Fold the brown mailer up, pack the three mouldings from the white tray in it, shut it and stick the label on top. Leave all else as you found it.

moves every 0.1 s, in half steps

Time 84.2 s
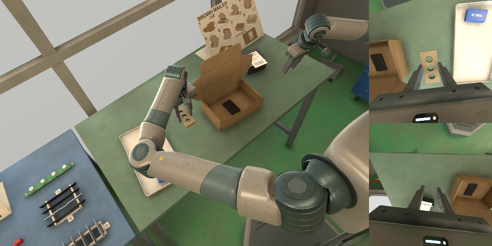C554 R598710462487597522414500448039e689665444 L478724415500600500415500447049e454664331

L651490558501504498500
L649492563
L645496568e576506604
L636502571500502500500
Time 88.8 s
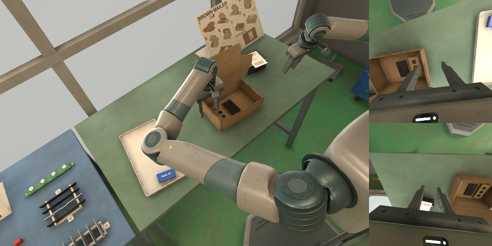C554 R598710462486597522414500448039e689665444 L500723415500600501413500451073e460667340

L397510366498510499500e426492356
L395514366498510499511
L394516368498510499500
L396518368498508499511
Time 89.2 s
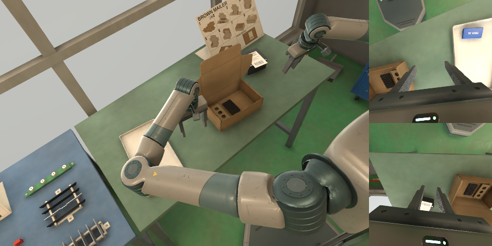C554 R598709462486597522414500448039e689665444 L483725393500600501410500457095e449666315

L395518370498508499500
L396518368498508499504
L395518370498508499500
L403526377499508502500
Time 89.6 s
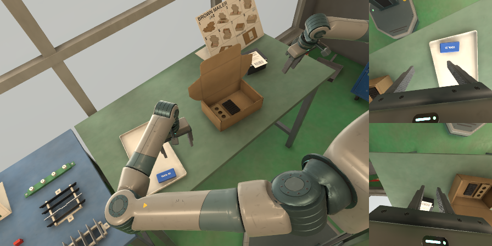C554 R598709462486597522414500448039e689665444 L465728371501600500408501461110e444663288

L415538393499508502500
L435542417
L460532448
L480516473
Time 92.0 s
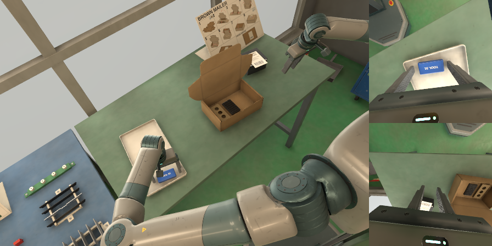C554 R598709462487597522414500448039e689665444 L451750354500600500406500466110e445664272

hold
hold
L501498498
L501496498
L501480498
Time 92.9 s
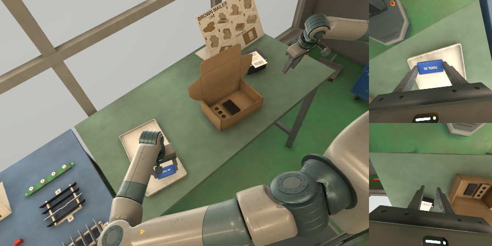C554 R598709462487597522414500448039e689665444 L452739355500600501406500466083e444660271

L592418580498540499500
L617454603498556499500e499522637
L626474612498560499500e507528650
L630482614500562500500e517524658
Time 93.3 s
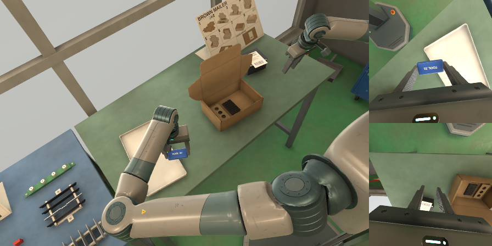C554 R598709462487597522414500448039e689665444 L466728368500600500401500488083e443662290

L631486612500562500500e527522660
L631486612503562499500
L630486614501562498500
L630486614503562499500
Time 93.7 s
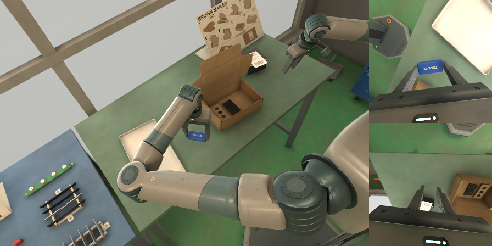C554 R598709462487597522414500448039e689665444 L491726390500600500404500529083e449665317

L630488614502562501500
L628488613502562501500
L629490611502562501500
L629492611502562501500
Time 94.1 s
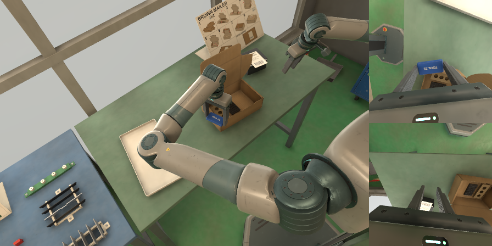C554 R598710462487597522414500448039e689665444 L513724410500600499421501562083e462666343

L628494613503560499500e605486634
L628496613503550499500e612484626
L626498612503540499500e620484617
L622504607503524499500e623490603
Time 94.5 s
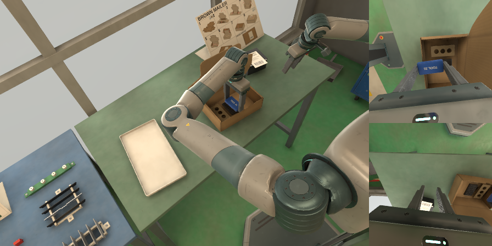C554 R598710462487597522414500448039e689665444 L535724429500600499444501583083e480664365

L609506597
L579506569
L545504539
L516500515
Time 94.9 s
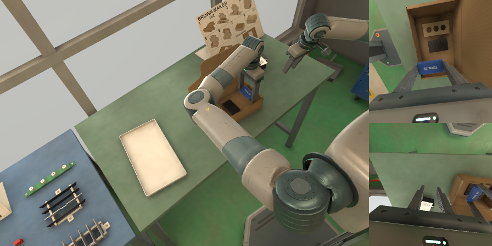C554 R598710462486597522414500448039e689665444 L550725443500600499449501586083e497663377

hold
hold
hold
hold
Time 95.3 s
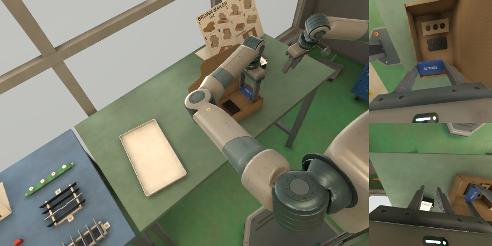C554 R598710462487597522414500448039e689665444 L551725444500600500449500586083e497663377

L485516518
L472536534
L470560534
L482574519
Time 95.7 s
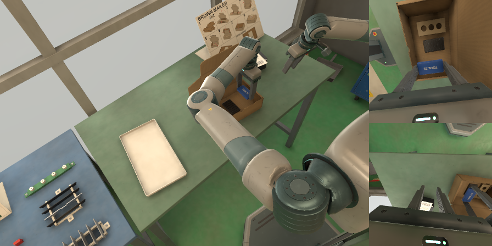C554 R598710462486597522414500448039e689665444 L548728448501600499449501586083e500664378

L494584504
L499584497
L499576497
L499564497
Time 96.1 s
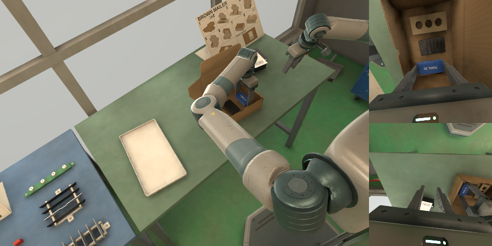C554 R598710462486597522414500448039e689665444 L547743449501600500449501586083e502672377

L499544497
L501526498
L501510498
hold
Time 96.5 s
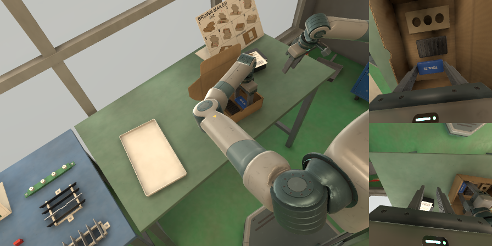C554 R598710462486597522414500448039e689665444 L547751449500600500448500586083e503675376

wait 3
L500498496
L498500495500500500500
hold
hold
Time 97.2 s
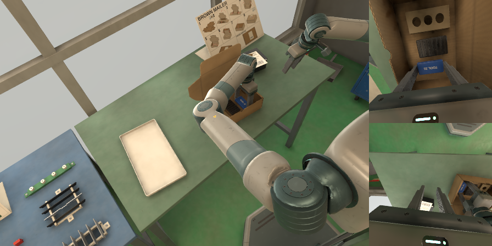C554 R598710462486597522414500448039e689665444 L547751449500600500449500586083e503675376

L500500496500500500510
L500498496500500500507
L499492497
L499466497
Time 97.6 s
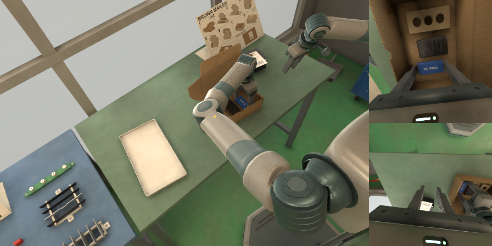C554 R598710462487597522414500448039e689665444 L547750449500600500449500586090e503675376

L499436497e491462512
L501398498
L502376494
L511378476
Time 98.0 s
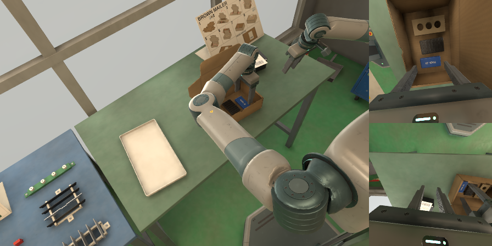C554 R598710462486597522414500448039e689665444 L547734449500600501449500586090e500668377

L519394460
L519408462
R498494495500496500500 L506414472501500498494
R483476487500476496500 L467428468504500491500
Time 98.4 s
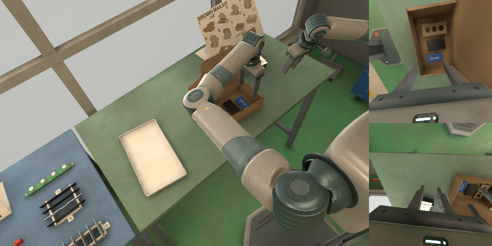C554 R598709462486597522415500447039e689665444 L549718444500600501449499586084e496661377

R465456478497450490500 L428446453510500480493e399496434
R449440470497432486500 L398460437514500473500e366512397
R442434467497424486500e433460530 L384466428516500470494
R439438475497422486500e435440531 L384464428517500468500
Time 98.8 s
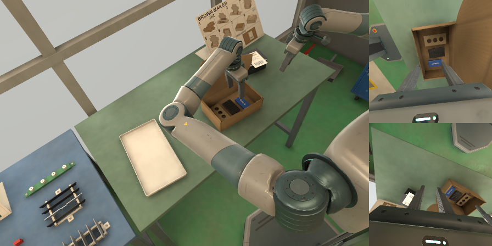C554 R590700457486598515441504419039e681661448 L533711434515598509448500586071e477661363

R440442490495422485500e431440529 L390464430517500468494
R436454510495422485500e419444527 L392464431516500470500
R431464523495422485500e416444524 L390464430516500470494
R428476537496422488500e414452518 L386466433516500470500
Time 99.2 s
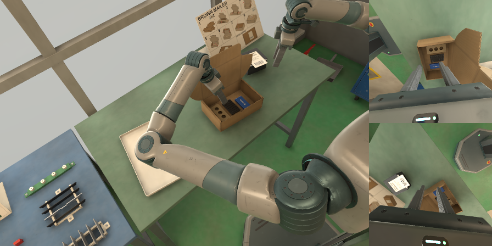C554 R579693459490599506484504401039e669651452 L514705423532593519448500586059e458664339

R431484546496424488500e409458514 L384466439516500470493
R434490554496424488500 L380468454518500470500
R437496557499424487500 L379470480518500470494
R440500561498428489500 L385480520517500472500
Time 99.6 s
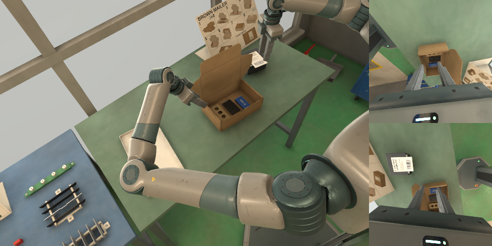C554 R567691468497600500529501404039e653645454 L493700416548583528449501586046e449666317

R442502561500436489500 L397488557514500475495
R445504560500456494500 L415498583508500484500
R451502556 L432500589
R465500540 L457500569503500499500
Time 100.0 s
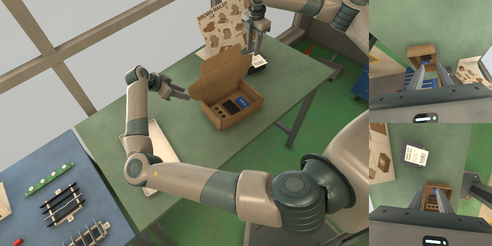C554 R557692479501600498551498414039e638642454 L478700429557576532449502586041e452667323

R481498523 L477500543
L494498517501498503500
hold
hold
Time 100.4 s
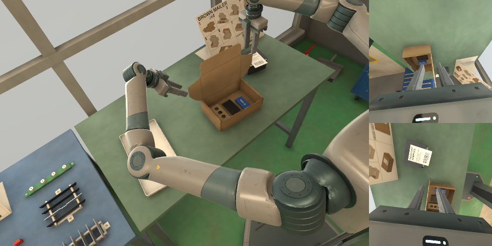C554 R556692480501600499551499414039e634641453 L476700433556576532449501586041e454666329

hold
hold
hold
hold
R505498498 L504496500
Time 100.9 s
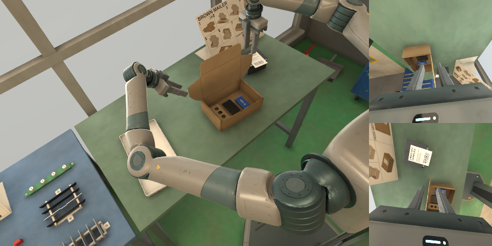C554 R556692481501600499551499414039e634641453 L476700433556577532449501586041e454666329

hold
hold
hold
hold
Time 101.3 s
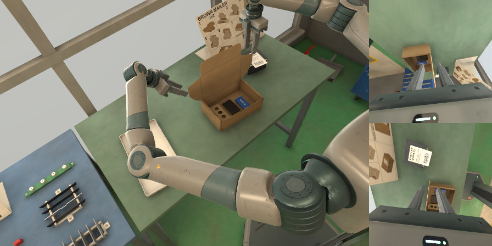C554 R556692481501600499551499414039e635641453 L476700433556577532449501586041e454666329

R501532503498498499500 L527530514498500499500
R500562506 L549562529
R500576506 L565582538498498499500e530538539
R500560506 L559574535
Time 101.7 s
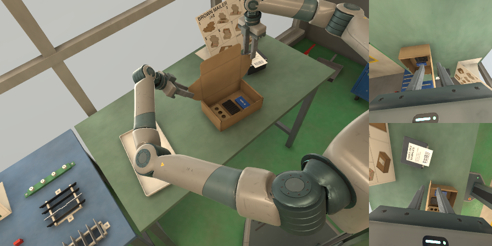C554 R556700482501600498552498415039e634646453 L482708437556577532449502586041e457670332

R502536501500500500500 L541548522
R501516496500500500460 L525526507500500500460
hold
R501500496
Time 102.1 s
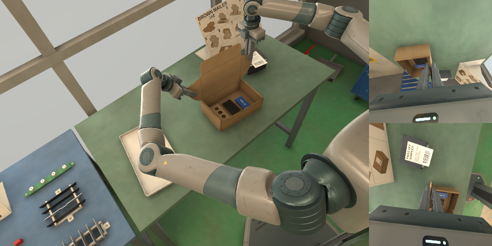C554 R556705482501600498552498415002e634648453 L487714440556577532448503585002e459673334

hold
R503500497500504500500 L503500499500496500500
R507500488500526500500 L507500492499472502500
R511500476501554498500e511506500 L512500485499446502500
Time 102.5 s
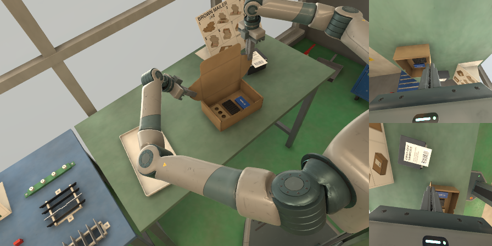C554 R556705481501600498546497411002e634648453 L488714440553577536441503581002e458673332

R512500468501574498500e515504501 L521500478499426502500
R510500463501582498500e513508501 L526500476499420502500e482534423
R506500462501586498500 L531500480497418501500e507560449
R502498462501590498500 L534500485497414501500e537590482
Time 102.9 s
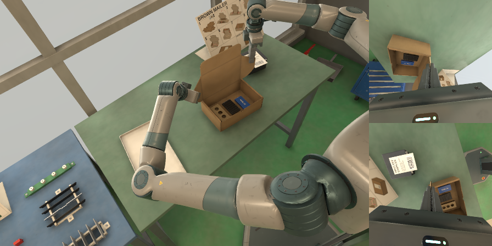C554 R557705475501600499500499400002e638650453 L491714436529577556411501545002e454679318

R497500458501592498500 L534502489499410502500e554596510
R494502455504596501500 L540504492501406503500e564590533
R491504451506598507500 L541506492507404503500
R489506451509598510500 L543508495513404505500
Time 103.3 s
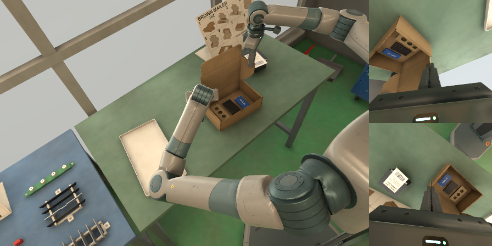C554 R556705468499600502446501416002e639652453 L497714435493575565400499490002e464695320

R489510451513592516500 L542510497519410505500
R491514451517582522500 L540514496528420506500
R499522452526562527500 L534518489536440512500
R509532454537536531500 L526526482545466517500e554570471
